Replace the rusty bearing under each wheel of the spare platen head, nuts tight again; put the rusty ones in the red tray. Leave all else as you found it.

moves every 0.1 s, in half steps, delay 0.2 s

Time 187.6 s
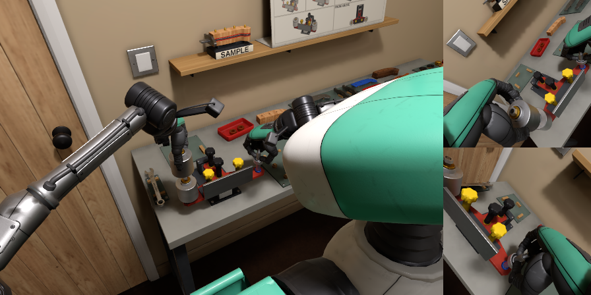C538 R519631401497600502428497569001t517535605i519558606m506543567r490541562l478540556e623577389 L469602373500600500509500400045t514485624i525425626m506424625r490457556l478458551e429567275

R500532498 Lt505457485i496523494
R500534498
R500538498
R500542498
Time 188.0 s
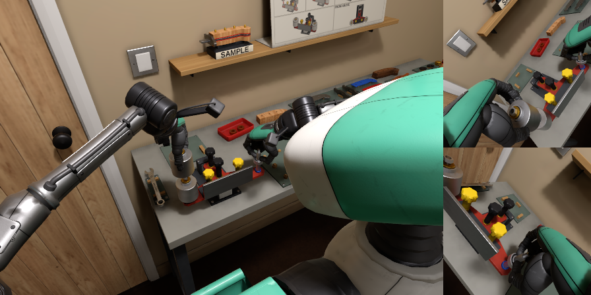C538 R519631401496600502428496569001t518535604i519559605m506543568r490541564l479539558e623578389 L469602372500600500509500400045t514485624i523425626m506424625r490457556l478458551e429567275

R500546498497500494500
R500548498
R500552498l500500501
R498550498t500500502i500500502l500501500
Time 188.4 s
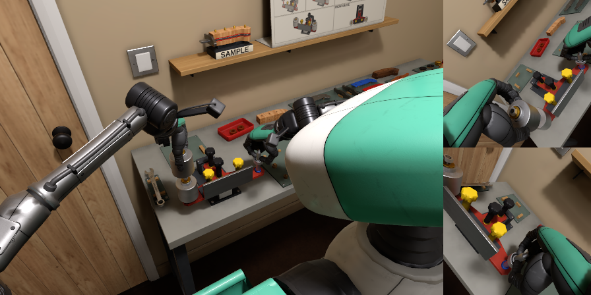C538 R519632401497600502428496569001t518536603i519559605m506543570r490541564l479539558e623578390 L469602372500600500509500400045t514485624i523425626m506425625r490457556l478458551e429567275

R500542498m500501500r500500499l500501499
R500542498497500494500t501501502i500499502m500501499r500500497l500501498
R500542498t501502502i500498502m500501498l500500498
R500542498t501503501i500497501m500500497r500500497l501501498e487506504
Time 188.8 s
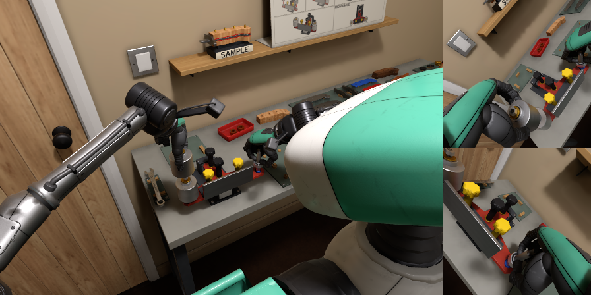C538 R519635400497600502428497569001t517536603i519560604m506544570r490541563l478540557e623579390 L469602372500600500509500400045t514485624i523425626m506425625r490457556l478458551e429567275

R500544498m500500497r500500497l501501498e489506505
R500544498m500500497l501501498e489508505
R500544498m500500497r500501497l500500498
R500542498t501504501i500496502m500501498l500500498
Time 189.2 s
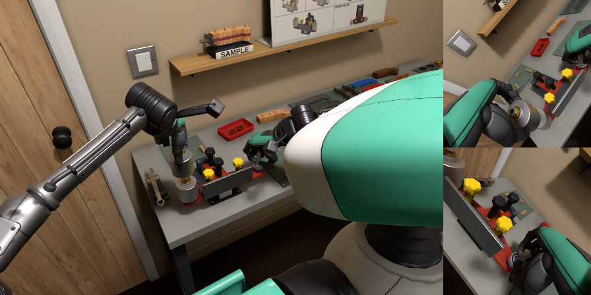C538 R519637400498600501428498569001t517536603i519560604m506544565r490541559l479541554e622579390 L469602372500600500509500400045t514485624i523425626m506425625r490457556l478458551e429568275

R501544496497500494500t501505500i500496501r500501498l500500498
R501544496i500495501l500501498
R500542498m501500500r499501499
hold
